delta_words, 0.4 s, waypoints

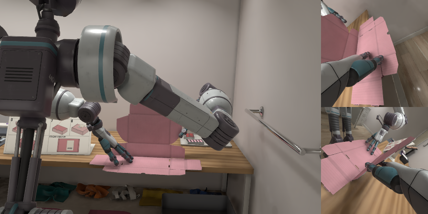R 151 432 1596, 3 99 16, -99 5 -14, 60, tips 90 107 107, 45 179 117, 7 194 120. L -257 518 1419, -29 95 8, -91 -25 -34, 63, tips 89 -108 107, 50 -184 109, 8 -199 112. Base. Camera 1329, 1 17 98, 100 -3 0

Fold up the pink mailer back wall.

R left 1 down 19 near 68 tipaway 1 tipright 2 close 1t499501499i504504492m500500500 L left 4 down 10 near 1 tipnear 1 tipleft 5 close 17t500499500i496510514m502514519 B500500500
